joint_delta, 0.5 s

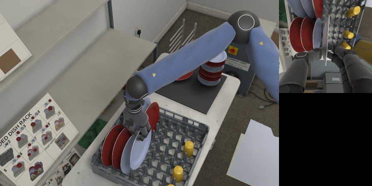R joints 119 10 -117 97 -67 29 -27, 736 60 1084, -6 -3 -100, -93 -37 6, 0, tips 0 -9 176, 15 10 178, -15 10 178. Torso joints 721. Base. Camera 168 545 2219, 50 -43 -75, -67 -74 -1

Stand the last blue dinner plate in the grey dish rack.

R450494476512537437521500t500521489i500477488m500478489 T499 B500500500
